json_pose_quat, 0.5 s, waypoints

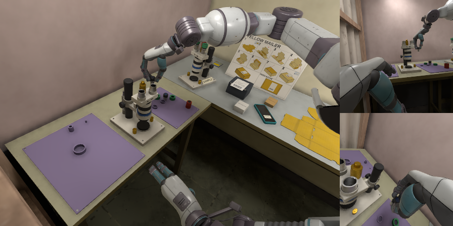R 720 -322 181, 0 0 -100, 99 11 0, 16, tips 21 39 153, 34 75 154, 8 77 154. L 458 18 30, 32 -60 -73, -89 9 -46, 119, tips 21 14 152, 30 -130 154, 6 -130 154. Base. Camera 402 366 636, 22 -72 -65, -91 -39 13
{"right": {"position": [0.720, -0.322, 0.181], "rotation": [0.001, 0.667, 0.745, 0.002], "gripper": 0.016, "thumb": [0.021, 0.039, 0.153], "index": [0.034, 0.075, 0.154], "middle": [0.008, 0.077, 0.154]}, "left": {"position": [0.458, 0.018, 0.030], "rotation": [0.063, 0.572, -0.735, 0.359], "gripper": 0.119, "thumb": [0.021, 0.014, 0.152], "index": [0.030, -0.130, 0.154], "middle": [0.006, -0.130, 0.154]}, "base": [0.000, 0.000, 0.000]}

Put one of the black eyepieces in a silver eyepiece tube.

{"right": {"position": [0.706, -0.264, 0.279], "rotation": [0.003, 0.674, 0.738, -0.001], "gripper": 0.002, "thumb": [0.022, 0.050, 0.150], "index": [0.033, 0.070, 0.153], "middle": [0.008, 0.073, 0.153]}, "left": {"position": [0.459, 0.018, 0.031], "thumb": [0.021, 0.013, 0.152]}}
